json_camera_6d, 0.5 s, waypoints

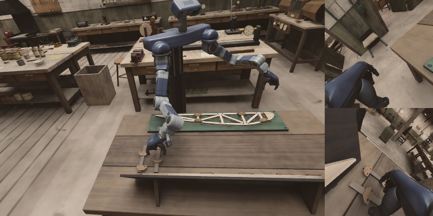R -32 249 941, 11 81 58, -99 5 12, 48, tips 15 4 124, 15 90 126, 7 43 74, -10 40 66, -21 39 60. L 790 -145 1263, 10 81 58, -98 -2 20, 43, tips 15 -7 125, 15 -86 126, 6 -44 74, -10 -40 66, -21 -39 59. Base. Camera 807, -10 -81 -58
{"right": {"position": [-0.032, 0.249, 0.941], "rotation": [-0.068, 0.590, -0.804, -0.992, 0.047, 0.119], "gripper": 0.048, "thumb": [0.015, 0.004, 0.124], "index": [0.015, 0.090, 0.126], "middle": [0.007, 0.043, 0.074], "ring": [-0.010, 0.040, 0.066], "little": [-0.021, 0.039, 0.060]}, "left": {"position": [0.790, -0.145, 1.263], "rotation": [-0.175, 0.584, -0.792, -0.979, -0.020, 0.202], "gripper": 0.043, "thumb": [0.015, -0.007, 0.125], "index": [0.015, -0.086, 0.126], "middle": [0.006, -0.044, 0.074], "ring": [-0.010, -0.040, 0.066], "little": [-0.021, -0.039, 0.059]}, "base": [0.000, 0.000, 0.000]}

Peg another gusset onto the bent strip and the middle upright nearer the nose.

{"right": {"position": [-0.034, 0.264, 0.948], "rotation": [-0.091, 0.586, -0.805, -0.991, 0.030, 0.133], "gripper": 0.048, "thumb": [0.015, 0.003, 0.124], "index": [0.015, 0.090, 0.126], "middle": [0.007, 0.043, 0.074], "ring": [-0.010, 0.040, 0.066], "little": [-0.021, 0.039, 0.060]}, "left": {"position": [0.790, -0.145, 1.264], "rotation": [-0.175, 0.584, -0.792, -0.979, -0.021, 0.202], "gripper": 0.042, "thumb": [0.014, -0.007, 0.125], "index": [0.015, -0.086, 0.126], "middle": [0.006, -0.044, 0.074], "ring": [-0.010, -0.040, 0.066], "little": [-0.021, -0.039, 0.059]}, "base": [0.000, 0.000, 0.000]}
